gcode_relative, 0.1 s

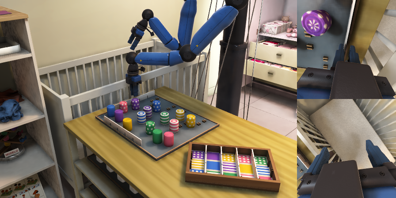R 405 -395 1049, 46 -25 -85, -23 -96 16, 94. L 516 -111 829, -1 0 -100, 25 -97 0, 15. Base. Camera 1108 1369 1555, -38 -82 -43, -90 43 -3

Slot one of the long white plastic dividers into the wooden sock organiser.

T2 G91 G1 X0.0 Y0.4 Z-3.3
